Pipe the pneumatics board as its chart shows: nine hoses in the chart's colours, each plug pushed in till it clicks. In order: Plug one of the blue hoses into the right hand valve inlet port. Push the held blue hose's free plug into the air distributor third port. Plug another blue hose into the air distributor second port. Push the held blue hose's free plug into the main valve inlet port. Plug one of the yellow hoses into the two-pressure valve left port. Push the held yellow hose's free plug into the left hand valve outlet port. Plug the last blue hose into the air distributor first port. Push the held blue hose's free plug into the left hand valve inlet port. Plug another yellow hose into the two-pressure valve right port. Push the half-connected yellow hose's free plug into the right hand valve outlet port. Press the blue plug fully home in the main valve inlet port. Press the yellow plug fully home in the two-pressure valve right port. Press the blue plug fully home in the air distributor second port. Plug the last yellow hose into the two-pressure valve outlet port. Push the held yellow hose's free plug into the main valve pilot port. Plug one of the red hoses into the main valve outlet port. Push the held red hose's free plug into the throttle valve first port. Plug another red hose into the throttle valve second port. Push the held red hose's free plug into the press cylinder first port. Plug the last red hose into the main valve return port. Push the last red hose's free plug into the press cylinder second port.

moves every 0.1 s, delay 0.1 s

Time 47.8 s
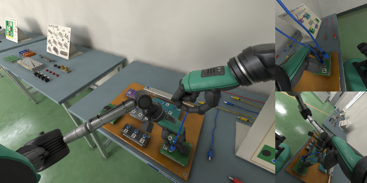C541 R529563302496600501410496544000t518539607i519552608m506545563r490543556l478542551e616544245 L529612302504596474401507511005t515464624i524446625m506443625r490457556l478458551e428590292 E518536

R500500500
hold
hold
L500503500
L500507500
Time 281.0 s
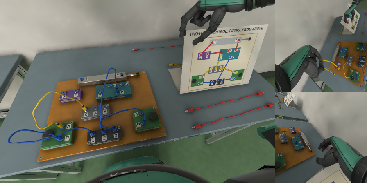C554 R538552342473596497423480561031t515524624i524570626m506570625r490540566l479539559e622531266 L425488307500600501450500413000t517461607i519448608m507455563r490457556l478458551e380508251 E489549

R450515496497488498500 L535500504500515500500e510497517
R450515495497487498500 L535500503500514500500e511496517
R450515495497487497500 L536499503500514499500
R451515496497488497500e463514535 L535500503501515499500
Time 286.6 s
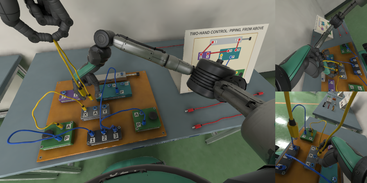C554 R454598316511594467401508490031t515524624i524570626m506570625r490540566l479539559e551562310 L458535310501600501416501446000t517461607i519448608m507455563r490457556l478458551e378529254 E489549

hold
R498499500t500503500i500497500m500497500
R496499500t500505500i500494500m500495500
R496500500
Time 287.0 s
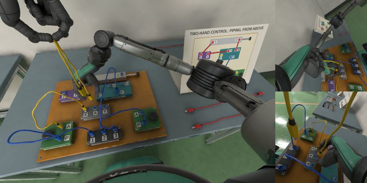C554 R454598316511594467401508490030t515524624i524570626m506569625r490540566l479539559e551562310 L458535310501600501416501446000t517461607i519448608m507455563r490457556l478458551e378529254 E489549

Rt500504500i500494500m500495500
Rt500504500i500494500m500495500
Rt500504500i500494500m500495500
Rt500504500i500494500m500495500
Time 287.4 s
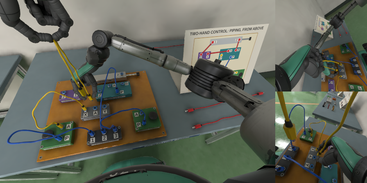C554 R453598316511594467401508490018t515530624i524562626m506563625r490540566l479539559e550562310 L458535310501600501416501446000t517461607i519448608m507455563r490457556l478458551e378529254 E489549

Rt500504500i500494500m500495500
R500499499t500504500i500494500m500495500
Rt500500499i500498499m500495500
R501500500500499500500t500502500i499497499m500499500 L502500500
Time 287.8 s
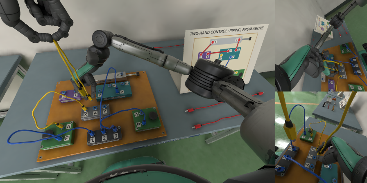C554 R453598316511594467401508490009t515533625i524556626m506557626r490540566l479539559e550562310 L458535310501600501416501446000t517461607i519448608m507455563r490457556l478458551e378529254 E489549

R507500500500497501500t501509497i499495498m500498498r500500499 L510502500
R514500499500496502500t502516496i498493498m500496497r500500497l500500497 L519504499
R521502498500494503500t502517494i498492497m500494496 L527507499500499501500
R525506497499491504500t502515495i498491497m500493497r500500497 L532510500
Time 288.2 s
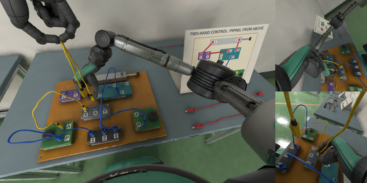C554 R456598316511594467401506487006t515534624i524555626m506556625r490540565l479539559e553563309 L462536310501600501416501446000t517461607i519448608m507455563r490457556l478458551e380529257 E489549

R520513498499492504500r500500497l501501498 L526516500e508500513
R510517499500494502500t502514495m499493497l501501498 L516522500499500500500
R503516499500497501500t502513496r500500497l501501498 L509520500
R500512500500498501500t502511496i498492497m499494497r500500497l500500498 L506516501500499500500
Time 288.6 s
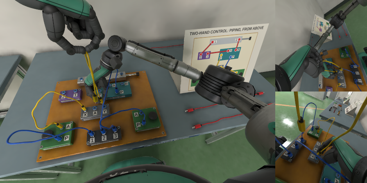C554 R463603315509594468403501476005t514536624i524554626m507557625r490540561l479540555e558566307 L472543310499600500417499445000t517461607i519448608m507455563r490457556l478458551e382530262 E489549

R500506500l500500498 L504509501
Ri498493497r500501497l500500498
Rt502511497l500501498
R500500500
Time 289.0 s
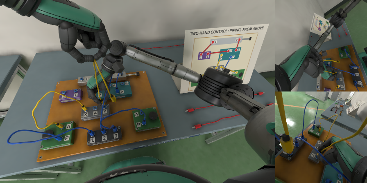C554 R464606315509594468403500474004t514536623i525554626m506556625r490540558l479540553e558568306 L474548310499600499417499444000t517461607i519448608m507455563r490457556l478458551e383531263 E489549

hold
Rr499502499l500501499
hold
hold
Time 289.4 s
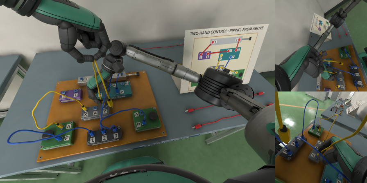C554 R464606315509594468403500474004t514536624i525554625m506556625r490541557l478542551e558568306 L474548310500600500417499444000t517461607i519448608m507455563r490457556l478458551e383531263 E489549

hold
hold
hold
hold
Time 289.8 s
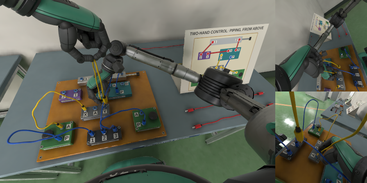C554 R463606315509594468403500474004t514536624i525554625m506556625r490542556l478542551e558568306 L474548310500600500417499444000t517461607i519448608m507455563r490457556l478458551e383531263 E489549

hold
hold
hold
hold
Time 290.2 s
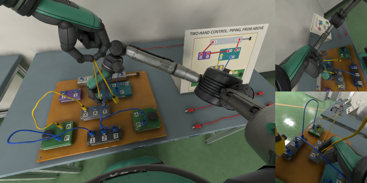C554 R463606315509594468403500474004t514536624i525554625m506556625r490542556l478542551e558568306 L474548310500600500417499444000t517461607i519448608m507455563r490457556l478458551e383531263 E489549

hold
hold
hold
hold
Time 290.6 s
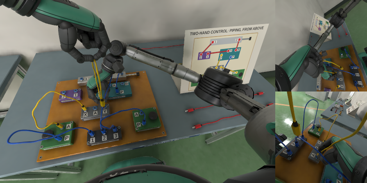C554 R464606315509594468403500474004t514536624i525554625m506556625r490542556l478542551e558568306 L474548310500600500417499444000t517461607i519448608m507455563r490457556l478458551e383531263 E489549

hold
hold
hold
hold
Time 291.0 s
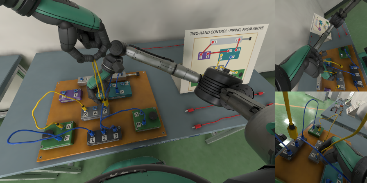C554 R464606315509594468403500474004t514536624i525554625m506556625r490542556l478542551e558568306 L474548310500600500417499444000t517461607i519448608m507455563r490457556l478458551e383531263 E489549

hold
hold
hold
R501500500502500501500 L500501499
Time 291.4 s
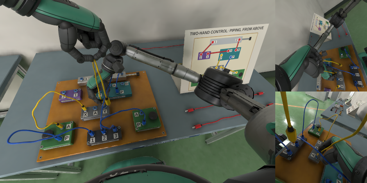C554 R464606315509594468403500474004t514536624i525554625m506556625r490542556l478542551e558568306 L474548310500600500417499444000t517461607i519448608m507455563r490457556l478458551e383531263 E489549

R501501499504500503500 L500503499
R501501499505500504500 L500504500
R501502499505500504500 L500505500
R501502499 L500506500
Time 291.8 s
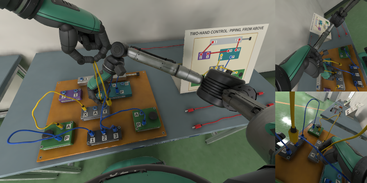C554 R464607315506596473403498474004t514536624i525554625m506556625r490542556l478542551e561568306 L474549310500600500417499444000t517461607i519448608m507455563r490457556l478458551e383532263 E489549

R501503500 L500507500
R500504500 L500509500
R500506500 L500509500
L500505499
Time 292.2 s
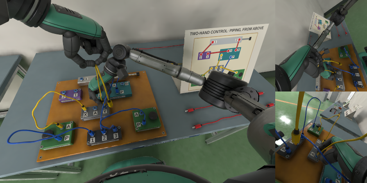C554 R464608315504597475404497474004t514536624i525554625m506556625r490542556l478542551e562569305 L474552310500600499417499444000t517461607i519448608m507455563r490457556l478458551e383533262 E489549

hold
hold
hold
R500504500
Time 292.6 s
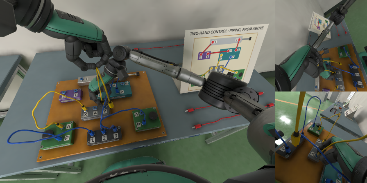C554 R464609315504597475404497474004t513536624i525554625m506557625r490542556l478542551e562570305 L474554310500600500417499444000t517461607i519448608m507455563r490457556l478458551e383534262 E489549

R500507500
R501510500t503513496i498492497m500493497r500501500
R501512500t503515495i497492497e501500499
R501512500t503516494i497491496m500492496 L500500501
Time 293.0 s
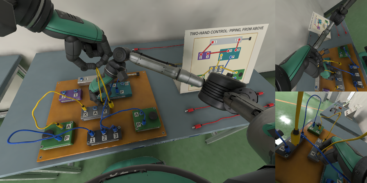C554 R464611315503597475404497474004t514536624i525553625m506556625r490543556l478542551e562570305 L474554310500600500417499444000t517461607i519448608m507455563r490457556l478458551e382534262 E489549

R502512500
hold
Ri497491497
hold
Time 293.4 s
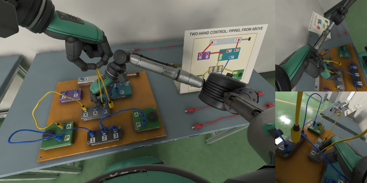C554 R464613316503597475404496474004t514537623i524554625m506557625r490543556l478542551e562570305 L474554310500600500417499444000t517461607i519448608m507455563r490457556l478458551e382534262 E489549

hold
R501504500
R501500500
R500499500
R500499500
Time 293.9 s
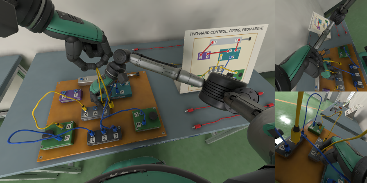C554 R464612315504597475404497474004t514537623i524554626m506557625r490543556l478542551e562570305 L474554310500600500417499444000t517461607i519448608m507455563r490457556l478458551e383534262 E489549

R500498500
Rt503513496i498491497m499492497
Rt502510497i499492497m499493497
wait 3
R501499501
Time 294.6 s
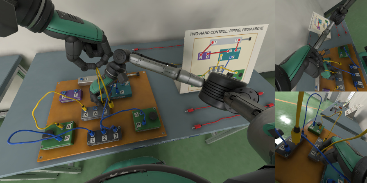C554 R464612315504597475404497474004t514536624i525553626m506557625r490543556l478542551e562570305 L474554310500600500417499444000t517461607i519448608m507455563r490457556l478458551e383534262 E489549

R501498501
hold
Rt503513496i497493497m500493497
Rt503515496i497492497m500492497
Rt503516495i497491497m500491496
R500499500t503513495i498493497m500493496l500499501
R500500500t502503498i499501499m500500498r500498504l501498502
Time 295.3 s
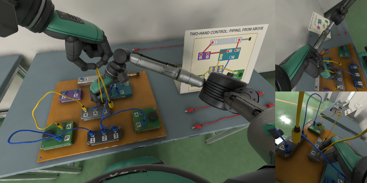C554 R464612315504597475404497474004t514537624i524554626m506557626r490543556l478542551e562570305 L474554310500600500417499444000t517461607i519448608m507455563r490457556l478458551e383534262 E489549

Rt501492500i500511500m500509499r500496506l501499505
Rt501488501i500510500m500511500r500498505l500498505
Rt501487501i501513500m500512501l500499504
Rt500493501i499508500m500505501r500500502
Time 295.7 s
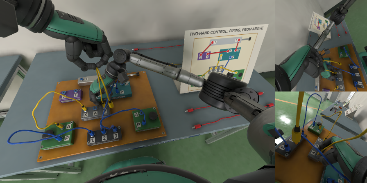C554 R464612316504597475404497474017t515531624i524562626m506564625r490540561l479540555e562570305 L474554310500600500417499444000t517461607i519448608m507455563r490457556l478458551e382534262 E489549

Rt500498500i499504500r500499503l501500502
Rr500500502
Rr500500502l500500502
R500500500
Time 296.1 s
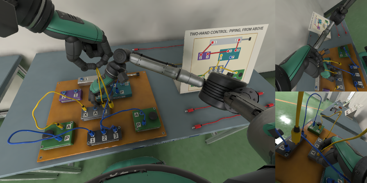C554 R464612316504597475404497474030t515525624i524569626m506569626r490540565l479539558e562570305 L474554310500600500417499444000t517461607i519448608m507455563r490457556l478458551e383534262 E489549

Rr500500502
hold
hold
R500501499
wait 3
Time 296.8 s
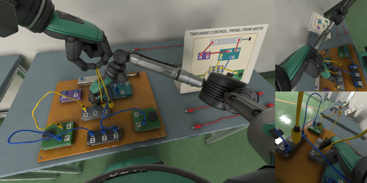C554 R464612315504597475404497474030t515525624i524569626m506569626r490540566l478539559e562570305 L474554310500600500417499444000t517461607i519448608m507455563r490457556l478458551e383534262 E489549

R499494502
R500487504
R502479506
R507472507500498500500
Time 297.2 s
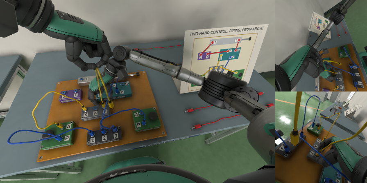C554 R464609317504597475404497474030t515525624i524569626m506569626r490540566l478539559e562569305 L474554310500600500417499444000t517461607i519448608m507455563r490457556l478458551e383534262 E489549

R517465509501496501500
R527462510501495501500
R533460509500494500500
R534459509500494500500
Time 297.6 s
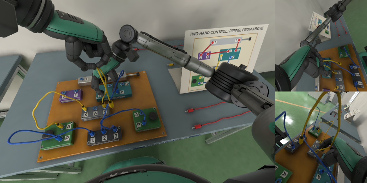C554 R473594321504597477405496468030t515525624i524569626m506569626r490540566l478539559e566564307 L474554310500600500417499444000t517461607i519448608m507455563r490457556l478458551e383534262 E489549

R533463509
R530468508499500499500e520484501 L500500500
R526478507498507499500 L501501502
R524484507498514500500i500496499 L503502504500499500500
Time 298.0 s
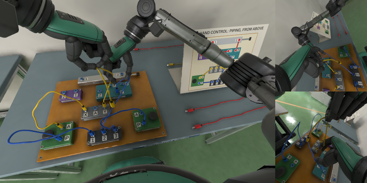C554 R486580324506597476406497466031t515526624i524574626m506570626r490540566l478539559e575557308 L474554310500600499417499444000t517460607i519448609m507455563r490457556l478458551e383534262 E489549

R524486507498518500500m501499499 L508505508500495500500
R526485508498519500500t498494501i499489498 L514509512500490500500
R527483509498520501500t497491502i498487498 L518509510501486500500i501508495
R528482510498520501500t495487502i498486497 L520509507501483501500
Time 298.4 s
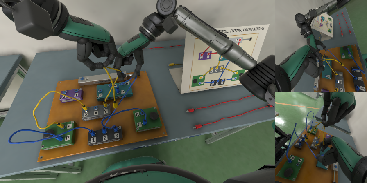C554 R495577325502596473400499491022t518536622i525577626m507569625r490540566l478539559e587556304 L478557314500600499423500436000t517460607i519448609m507455563r490457556l478458551e386535265 E489549

R529480511498520502500t494482503i497485497 L521509505500482501500
R530479512499520502500t493476503i497484497 L522509504500482500500
R502499499501497501500t493471504i497483497 L499496497500506501500 B500500500
Rt492466504i497482497 L493491495
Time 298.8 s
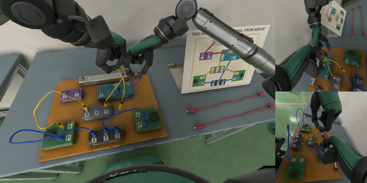C554 R501577325496596471401501516014t519543620i525574625m507569625r490540566l478539559e599554297 L485561316501600499439499421000t517460607i519448609m507455563r490457556l478458551e392534272 E489549

Rt492468503i497485497 L497495498501506500500
Rt494471502i498489498
Rt494470501
Rt495470501i498491499m499500501
